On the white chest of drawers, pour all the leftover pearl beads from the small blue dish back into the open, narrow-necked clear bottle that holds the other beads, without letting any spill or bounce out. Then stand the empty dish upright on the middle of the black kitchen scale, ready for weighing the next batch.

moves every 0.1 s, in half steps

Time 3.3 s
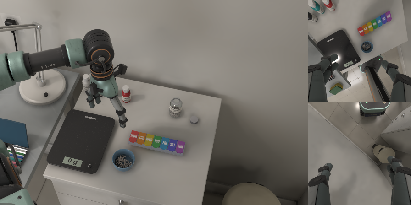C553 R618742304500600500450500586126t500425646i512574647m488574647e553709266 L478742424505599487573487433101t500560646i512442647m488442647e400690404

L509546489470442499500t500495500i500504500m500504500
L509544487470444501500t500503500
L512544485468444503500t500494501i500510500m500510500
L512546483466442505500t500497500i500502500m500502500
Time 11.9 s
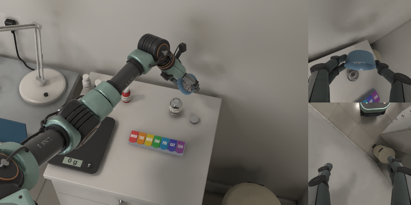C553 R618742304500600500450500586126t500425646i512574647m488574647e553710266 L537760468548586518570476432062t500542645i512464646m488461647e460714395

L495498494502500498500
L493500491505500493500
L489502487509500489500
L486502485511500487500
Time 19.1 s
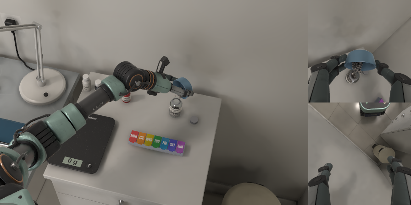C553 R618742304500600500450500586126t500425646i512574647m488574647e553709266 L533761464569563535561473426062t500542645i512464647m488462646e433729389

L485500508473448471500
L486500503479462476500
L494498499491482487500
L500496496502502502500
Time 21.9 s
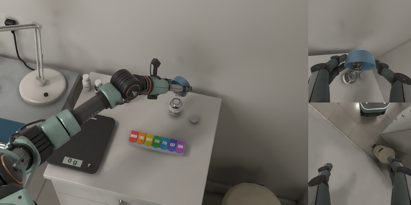C553 R618742304500600500450500586126t500425646i512574647m488574647e553709266 L531762465570557543570458442062t500542645i512464647m488462646e429731387

L515494486529550529500
L512494483535556531500
L508494483537554526500
L507496485532544519500
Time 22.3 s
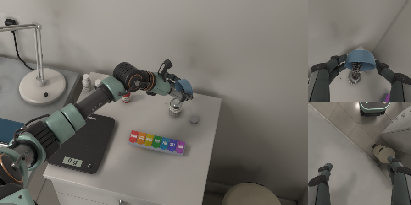C553 R619742304500600500450500586126t500425646i512574647m488574647e553709266 L534761462572562531547489412062t500542645i512464647m488462646e433729389

L503498488521528510500
L499498494504506500500
L496496502489484493500
L493496509474464485500
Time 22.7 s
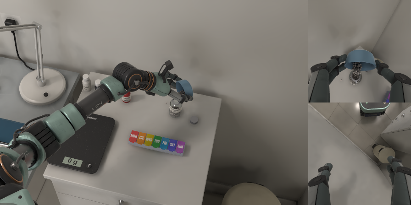C553 R618742304500600500450500586126t500425646i512574647m488574647e553709266 L534761462572562531548489413062t500542645i512464647m488462646e433729389

L489496511465450477500
L485498512465446471500
L483498510468446467500
L484500504477456472500
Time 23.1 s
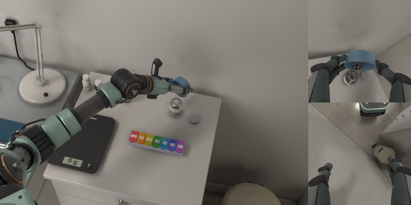C553 R618742304500600500450500586126t500425646i512574647m488574647e553709266 L531762465570556544570458442062t500542645i512464647m488462646e430731387

L490498499486472481500
L498496498497494494500
L506496495509516509500
L509494493520536522500
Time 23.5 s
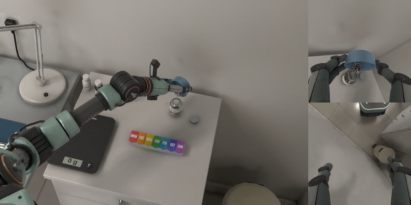C553 R618742304500600500450500586126t500425646i512574647m488574647e553709266 L531762465571555544569458441062t500542645i512464647m488462646e429731386

L513494489529548529500
L512492485537554530500
L510496481537554526500
L506496483532544519500
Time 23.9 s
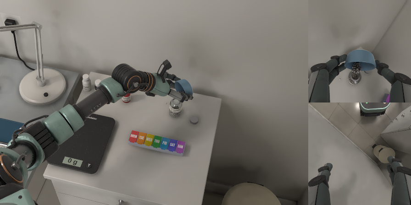C553 R618742304500600500450500586126t500425646i512574647m488574647e553709266 L534761462573561531546490412062t500542645i512464647m488462646e432729389

L503496488521526508500
L497498494504506500500
L496496502489486493500
L493496509474464485500
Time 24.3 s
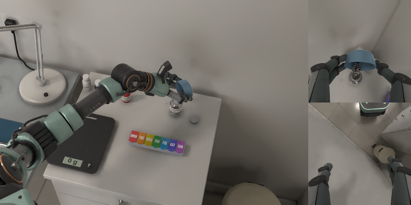C553 R618742304500600500450500586126t500425646i512574647m488574647e553709266 L533761462574560532547489412062t500542645i512464647m488462646e432729389

L489496511465450477500
L485498510465446469500
L485500508468446467500
L486500505477458472500
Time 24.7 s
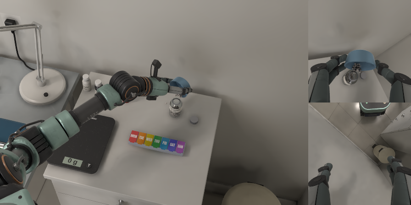C553 R618742304500600500450500586126t500425646i512574647m488574647e553709266 L531762465571554546569458442062t500542645i512464647m488462646e428731387

L490498501486474481500
L496498496498494496500
L506494495509514509500
L511492493522534522500
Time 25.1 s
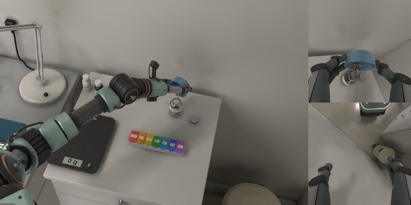C553 R618742304500600500450500586126t500425646i512574647m488574647e553709266 L531761465571553546569458441062t500542645i512464647m488462646e428732386

L513492489531548529500
L510496483537556530500
L508496483537554526500
L505496485532542519500
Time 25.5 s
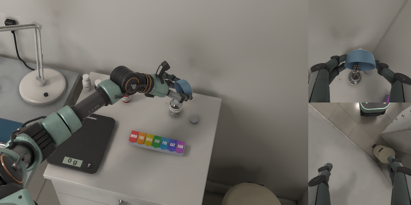C553 R618742304500600500450500586126t500425646i512574647m488574647e553709266 L533761462575558532546489412062t500542645i512464647m488462646e430730388

L503496488521526510500
L499498494504506502500
L496496502489486493500
L493496509474466485500
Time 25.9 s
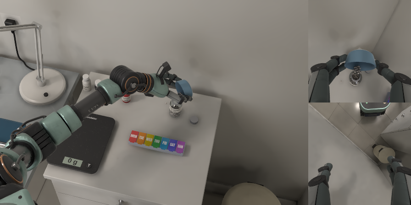C553 R618742304500600500450500586126t500425646i512574647m488574647e553709266 L533761462575558532546489412062t500542645i512464647m488462646e431729389

L489498511465452475500
L487498509463444470500
L484498506468446467500
L486498503477458472500
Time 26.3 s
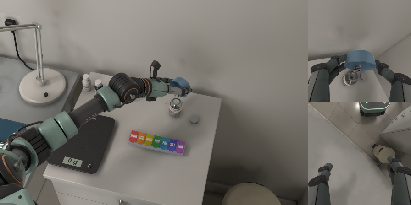C553 R618742304500600500450500586126t500425646i512574647m488574647e553709266 L531761464572552545568461438062t500542645i512464647m488462646e427732386

L490500501486472479500
L498496498497494494500
L504496496509516509500
L509494493523534524500
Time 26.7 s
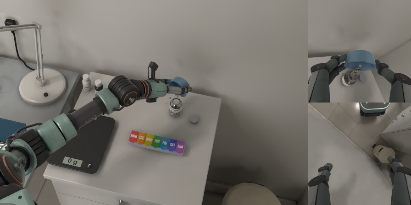C553 R618742304500600500450500586126t500425646i512574647m488574647e553709266 L530762464572551547568458440062t500542645i512464647m488462646e427732385

L511494489527544529500
L507494491520532518500
L501494494507512505500
L500496496
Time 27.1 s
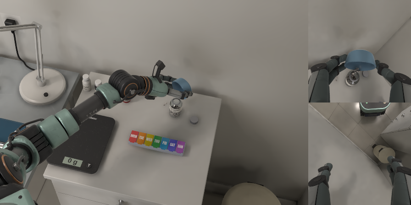C553 R618742304500600500450500586126t500425646i512574647m488574647e553709266 L532761463574554539560473424062t500542645i512464647m488462646e428731387

hold
hold
hold
hold
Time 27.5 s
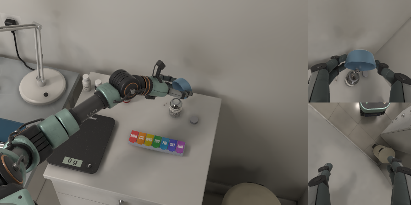C553 R618742304500600500450500586126t500425646i512574647m488574647e553709266 L532761463574554539560473425062t500542645i512464647m488462646e429731387

hold
hold
hold
hold
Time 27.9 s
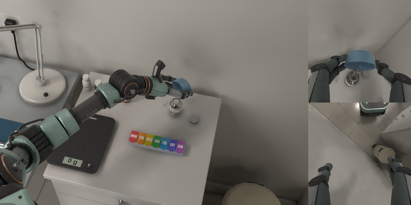C553 R618742304500600500450500586126t500425646i512574647m488574647e553709266 L532761463574554539560473425062t500542645i512464647m488462646e429731387

hold
hold
hold
hold
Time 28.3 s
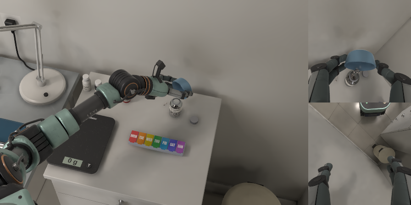C553 R618742304500600500450500586126t500425646i512574647m488574647e553709266 L532761463574554539560473425062t500542645i512464647m488462646e429731387

hold
hold
L496496496502500500500
L494496497
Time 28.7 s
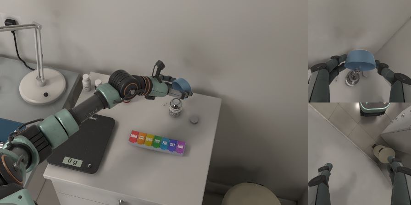C553 R618742304500600500450500586126t500425646i512574647m488574647e553709266 L532761463574554540560473424062t500542645i512464647m488462646e428731387

L493496495504500500500
L493496495504500498500
L493498495504500496500
L493498495503500494500
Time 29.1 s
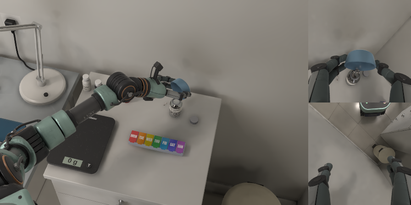C553 R618742304500600500450500586126t500425646i512574647m488574647e553709266 L531761463575552541559474424062t500542645i512464647m488462646e426731387

L495498494505500493500
L495498494506500495500
L498496496
hold
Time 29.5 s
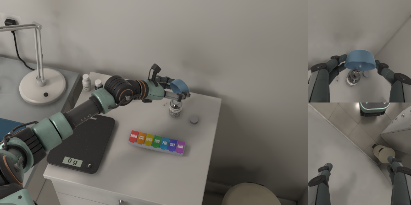C553 R618742304500600500450500586126t500425646i512574647m488574647e553709266 L530761462577548542559474423062t500542645i512464647m488462646e424731386

hold
hold
L502496498502500498500
hold
L502496498502498496500
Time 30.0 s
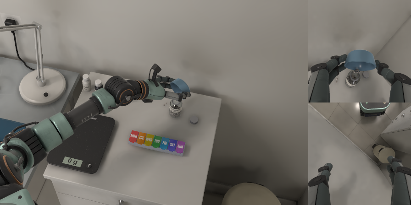C553 R618742304500600500450500586126t500425646i512574647m488574647e553709266 L531761462577547543558474423062t500542645i512464647m488462646e424731386

L500496498504498496500
L498498496504500496500
L495498494504500496500
L495498494505500493500
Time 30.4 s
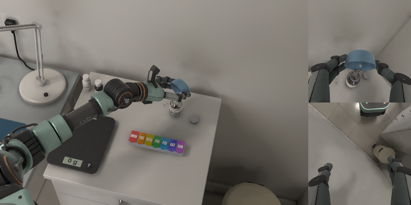C553 R618742304500600500450500586126t500425646i512574647m488574647e553709266 L530761462578543544558474423062t500542645i512464647m488462646e423732385

L498496496505500493500
L498498496505500493500
L497498494506500495500
L495498494504500496500
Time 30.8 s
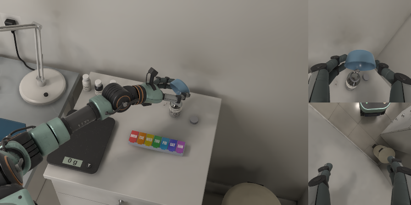C553 R618742304500600500450500586126t500425646i512574647m488574647e553709266 L530761462580538546557475422062t500542645i512464647m488462646e422733384

L498496496503500494500
L498496496505500493500
L498498496506500495500
hold
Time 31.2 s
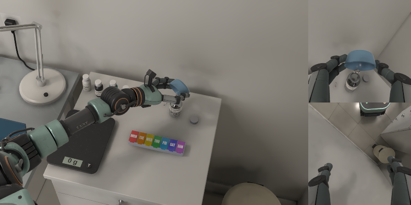C553 R618742304500600500450500586126t500425646i512574647m488574647e553709266 L530761462582534547556475421062t500542645i512464647m488462646e421733383

L498496496
hold
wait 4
L502496496
hold
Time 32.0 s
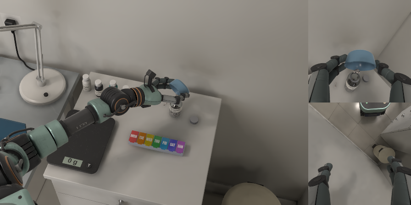C553 R618742304500600500450500586126t500425646i512574647m488574647e553709266 L530761462582534547556475421062t500542645i512464647m488462646e421733383

hold
hold
L500498496511514507500
L501498494524530514500
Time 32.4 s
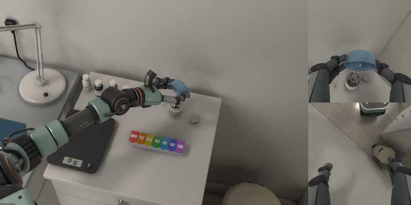C553 R618742304500600500450500586126t500425646i512574647m488574647e553709266 L530761461583534545553478418062t500542645i512464647m488462646e421733383

L503494492528534515500
L503494492523528512500
L501496494513520507500
L498496498500508500500
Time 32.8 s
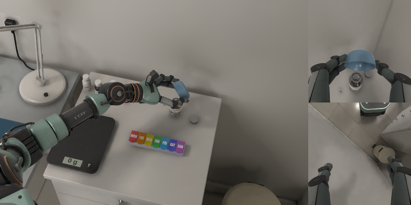C553 R618742304500600500450500586126t500425646i512574647m488574647e553709266 L531761460588536533537495407062t500542645i512464647m488462646e422731386

L496494502485492493500
L494498505472478487500
L492498505466472479500
L490498505465470475500
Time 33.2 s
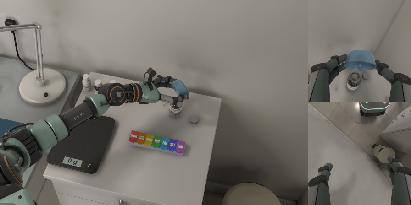C553 R618742304500600500450500586126t500425646i512574647m488574647e553709266 L530761462587534537546475415062t500542645i512464647m488462646e422732385

L490498505469470475500
L492498503478476480500
L496498500491486489500
L500496496502500500500
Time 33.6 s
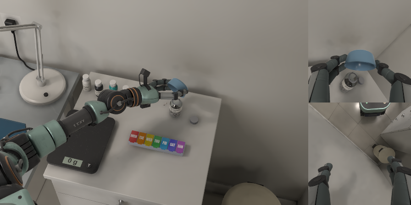C553 R618742304500600500450500586126t500425646i512574647m488574647e553709266 L528761463584528547555455429062t500542645i512464647m488462646e421733383

L503496494513516511500
L505494493524530520500
L505494493526532521500
L503492494515520512500
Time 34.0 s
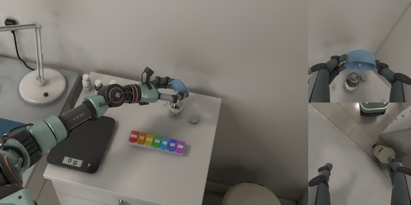C553 R618742304500600500450500586126t500425646i512574647m488574647e553709266 L530761462587533536545472415062t500542645i512464647m488462646e422731386

hold
L500496496
hold
L500494496498498502500
